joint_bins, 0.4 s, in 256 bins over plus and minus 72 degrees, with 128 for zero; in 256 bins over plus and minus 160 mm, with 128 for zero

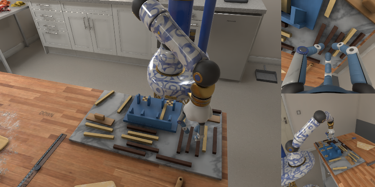R joints -158 -46 -117 97 -45 66 -34, 508 162 62, -1 -1 -100, 5 100 -1, 24, tips 0 -20 146, 18 10 147, -17 10 147. Torso joints 562. Base. Camera 1013 133 625, -74 -24 -63, -29 96 -3

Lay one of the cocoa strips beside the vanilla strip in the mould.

128 128 128 129 127 127 128 44 128 128 128 128 128 128 128 128 128 128 128 128 128
